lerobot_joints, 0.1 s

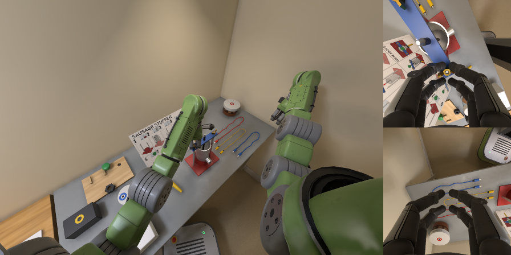R joints 42 57 29 19 132 132 -19, 540 -612 279, 0 0 -100, -32 95 0, 6, tips 18 -11 146, 18 11 147, -18 11 146, -18 -11 146. L joints -37 11 77 27 117 152 149, 479 -99 261, 0 0 -100, -100 8 0, 4, tips 18 10 147, 18 -10 147, -18 -10 147, -18 10 146. Torso joints 831. Base. Camera 112 -18 816, 65 -12 -75, -18 -98 0
{"right_j1.pos": 42.2, "right_j2.pos": 57.0, "right_j3.pos": 29.2, "right_j4.pos": 18.7, "right_j5.pos": 132.0, "right_j6.pos": 132.1, "right_j7.pos": -19.2, "right_grip.pos": 5, "right_thumb_x.pos": 18.2, "right_thumb_y.pos": -11.2, "right_thumb_z.pos": 146.4, "right_index_x.pos": 18.4, "right_index_y.pos": 11.1, "right_index_z.pos": 146.8, "right_middle_x.pos": -18.4, "right_middle_y.pos": 10.6, "right_middle_z.pos": 146.3, "right_ring_x.pos": -18.4, "right_ring_y.pos": -10.6, "right_ring_z.pos": 146.3, "left_j1.pos": -36.6, "left_j2.pos": 10.6, "left_j3.pos": 77.1, "left_j4.pos": 26.7, "left_j5.pos": 116.7, "left_j6.pos": 151.9, "left_j7.pos": 148.7, "left_grip.pos": 3, "left_thumb_x.pos": 18.3, "left_thumb_y.pos": 10.4, "left_thumb_z.pos": 147.0, "left_index_x.pos": 18.4, "left_index_y.pos": -10.0, "left_index_z.pos": 146.6, "left_middle_x.pos": -18.4, "left_middle_y.pos": -9.6, "left_middle_z.pos": 146.8, "left_ring_x.pos": -18.4, "left_ring_y.pos": 9.9, "left_ring_z.pos": 146.3, "t1.pos": 831.3, "forward.pos": 0.0, "left.pos": 0.0, "turn_left.pos": 0.0}

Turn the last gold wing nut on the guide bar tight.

{"right_j1.pos": 42.2, "right_j2.pos": 57.1, "right_j3.pos": 29.4, "right_j4.pos": 18.4, "right_j5.pos": 131.8, "right_j6.pos": 132.3, "right_j7.pos": -19.4, "right_grip.pos": 5, "right_thumb_x.pos": 18.2, "right_thumb_y.pos": -11.3, "right_thumb_z.pos": 146.0, "right_index_x.pos": 18.4, "right_index_y.pos": 11.1, "right_index_z.pos": 146.5, "right_middle_x.pos": -18.4, "right_middle_y.pos": 11.2, "right_middle_z.pos": 146.5, "right_ring_x.pos": -18.4, "right_ring_y.pos": -10.9, "right_ring_z.pos": 146.4, "left_j1.pos": -36.6, "left_j2.pos": 10.6, "left_j3.pos": 76.2, "left_j4.pos": 27.4, "left_j5.pos": 116.7, "left_j6.pos": 151.9, "left_j7.pos": 155.2, "left_grip.pos": 4, "left_thumb_x.pos": 18.1, "left_thumb_y.pos": 9.8, "left_thumb_z.pos": 147.2, "left_index_x.pos": 18.4, "left_index_y.pos": -10.3, "left_index_z.pos": 146.7, "left_middle_x.pos": -18.4, "left_middle_y.pos": -9.5, "left_middle_z.pos": 146.8, "left_ring_x.pos": -18.4, "left_ring_y.pos": 10.3, "left_ring_z.pos": 146.2, "t1.pos": 829.3, "forward.pos": 0.0, "left.pos": 0.0, "turn_left.pos": 0.0}
